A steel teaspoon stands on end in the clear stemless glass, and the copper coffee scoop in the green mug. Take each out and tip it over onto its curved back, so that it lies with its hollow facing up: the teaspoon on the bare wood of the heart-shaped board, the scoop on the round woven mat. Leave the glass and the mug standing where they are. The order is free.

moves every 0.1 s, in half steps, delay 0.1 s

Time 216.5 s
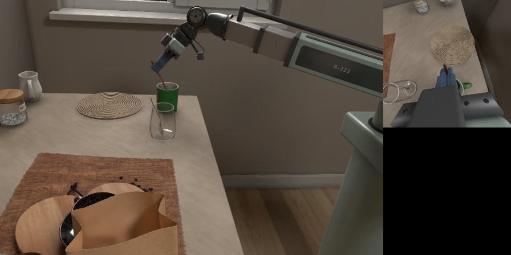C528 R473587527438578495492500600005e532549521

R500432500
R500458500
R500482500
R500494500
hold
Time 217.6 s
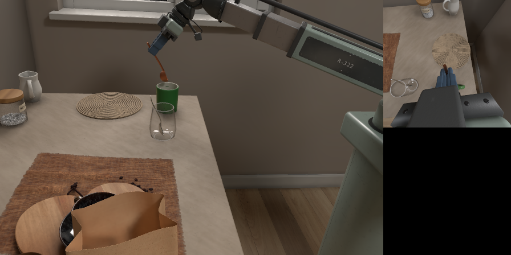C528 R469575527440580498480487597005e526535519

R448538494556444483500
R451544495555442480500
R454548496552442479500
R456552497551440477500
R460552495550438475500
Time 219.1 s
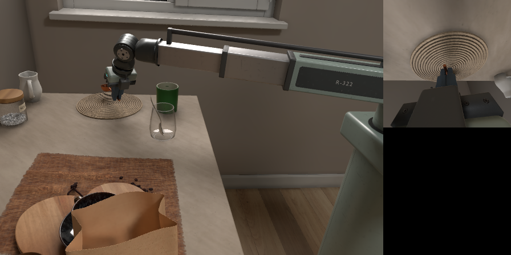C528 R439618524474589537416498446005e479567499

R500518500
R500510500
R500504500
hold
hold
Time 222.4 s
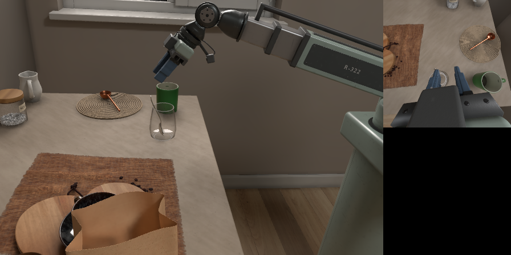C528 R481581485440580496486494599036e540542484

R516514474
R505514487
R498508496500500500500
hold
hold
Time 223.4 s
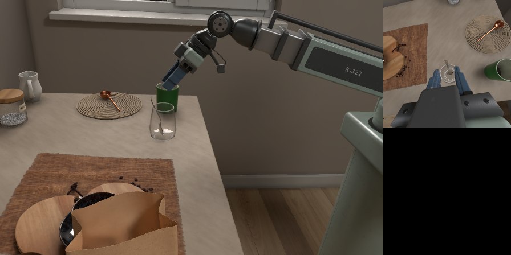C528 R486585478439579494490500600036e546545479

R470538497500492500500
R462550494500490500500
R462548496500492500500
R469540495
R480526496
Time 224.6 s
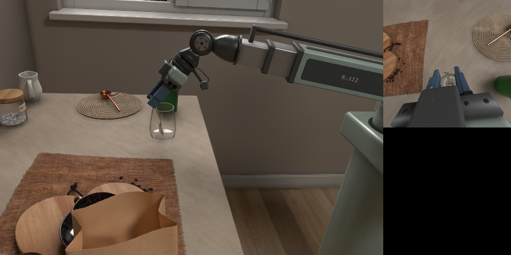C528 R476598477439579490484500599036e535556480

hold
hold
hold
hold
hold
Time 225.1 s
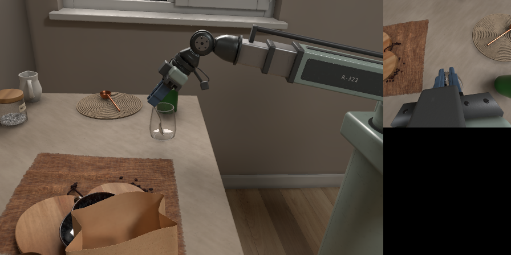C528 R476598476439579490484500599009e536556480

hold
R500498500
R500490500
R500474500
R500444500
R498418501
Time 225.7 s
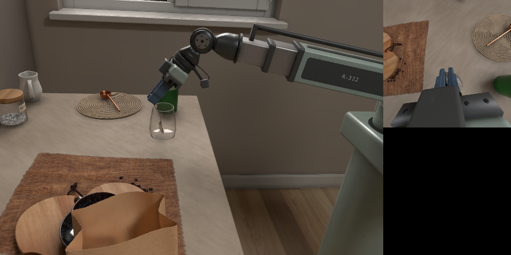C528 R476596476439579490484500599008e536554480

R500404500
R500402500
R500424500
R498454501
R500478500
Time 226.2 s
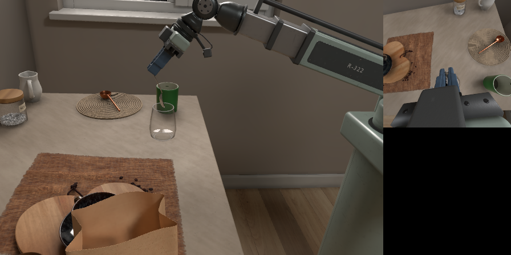C528 R476573477439579490484500599008e535535480

hold
hold
hold
hold
R492498484491506495500
R482494464482516491500
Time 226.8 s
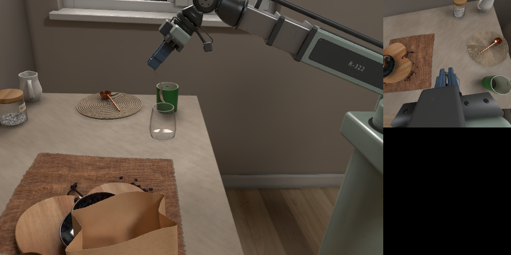C528 R476570477439579490484500599008e535532480

R469496433467530483500
R458504407455542476500
R451516391450552467500
R449526387449556465500
R449536387450558462500
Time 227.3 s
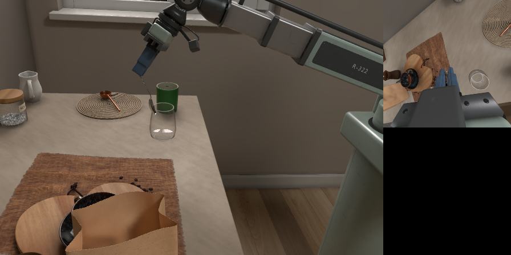C528 R467571457450585482517530594008e520529468

R451546386451560459500
R453552392455560458500
R452556394458560456500
R453560396460560455500
R454566398464560453500
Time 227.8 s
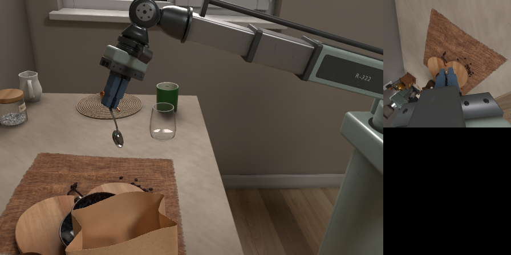C528 R454583428469589467574545551008e496537449

R459570402466560450500
R460574406471558450500
R461580412476550456500
R463584420482540464500
R471582436489524477500
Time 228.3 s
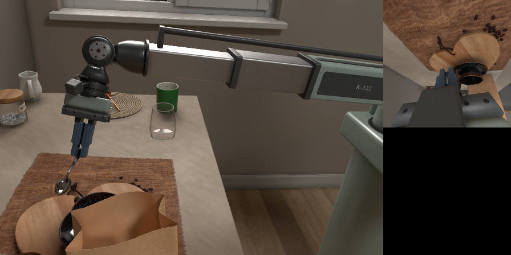C528 R443602402487588454599512495008e475554433

R481572461495512489500
R489556478
R496538491
R499522498
R500512500
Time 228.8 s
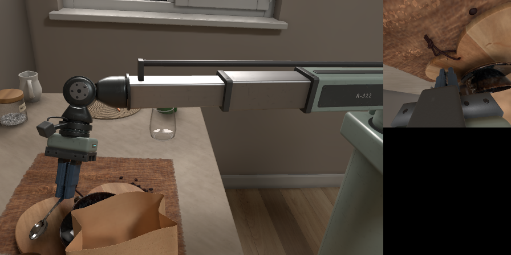C528 R438620392491586450598500482008e468570425

hold
hold
hold
R500500500500500500528
hold
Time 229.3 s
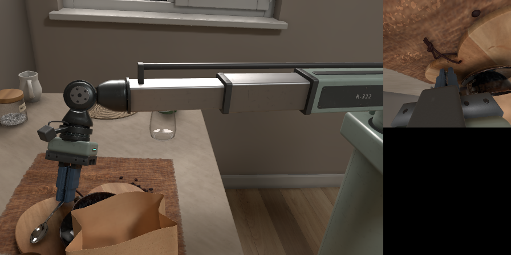C528 R438621392491586450598500482008e468572425

hold
hold
hold
hold
hold
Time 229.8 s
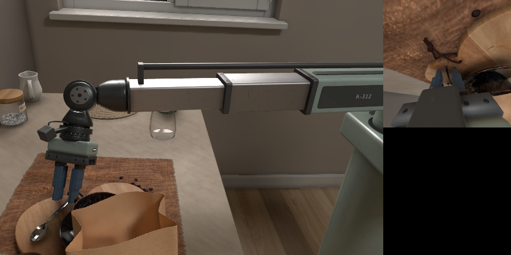C528 R438621391491586450598500482029e468572425

hold
R501496502
R502486504
R503466510
R503446514
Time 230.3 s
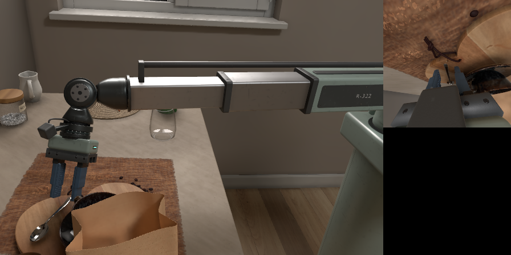C528 R438619392491586450598500482036e468571426

R503428519
R504418522
R504414522
R503424521
R502438517
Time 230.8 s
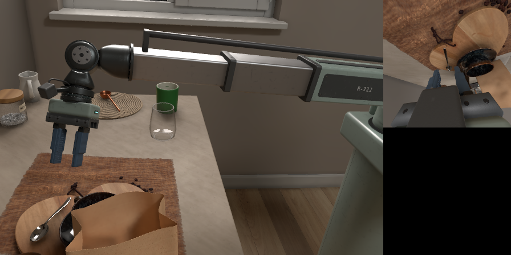C528 R439599397491586450598501482036e469554430

R502456513
R503480505
R501492502
hold
hold
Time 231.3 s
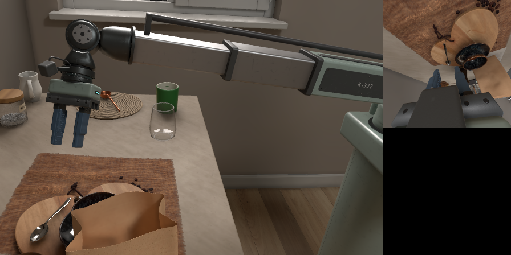C528 R440591400491586450598500482036e470545433

hold
hold
hold
hold
hold
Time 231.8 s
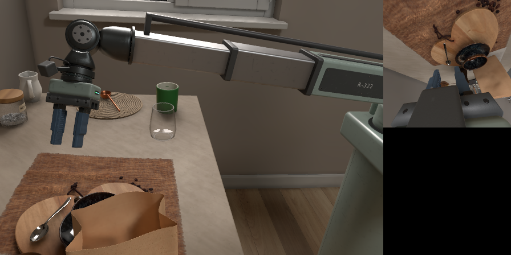C528 R440591400491586450598500482036e469545433

hold
hold
hold
hold
hold
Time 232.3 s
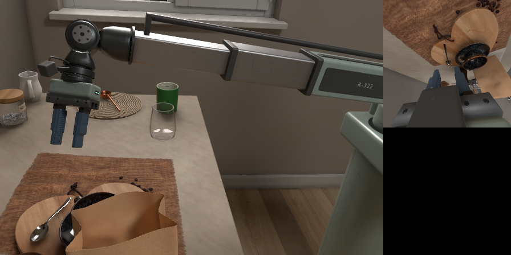C528 R440591400491586450598500482036e469545433

done
